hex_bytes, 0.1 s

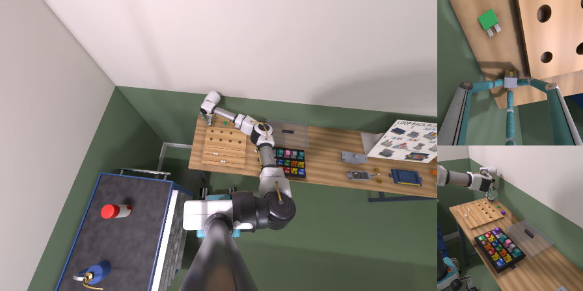R -86 1098 628, -17 98 6, -78 -9 -62, 27, tips 0 -21 199, 18 12 199, -15 9 198. Base. Camera 1113, 0 93 36, 100 0 0

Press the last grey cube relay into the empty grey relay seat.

7FC8067BC800800800EF8800800800800800800800800800800800800
